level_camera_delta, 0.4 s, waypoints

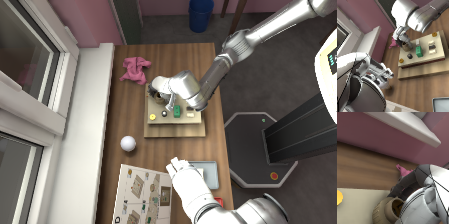R -57 782 384, 0 100 1, -81 -1 58, 44, tips 14 20 134, 26 80 136, 6 80 135, -11 44 62. L 46 585 21, 0 100 0, 50 0 -87, 104, tips 9 10 133, 25 -112 135, 6 -113 135, -11 -113 131. Base. Camera 871, -3 93 37, 100 3 0

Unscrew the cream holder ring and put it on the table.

R501500501499397499485t501518497i499490498m500491498r500502498 L500500501500500500500 B500500500
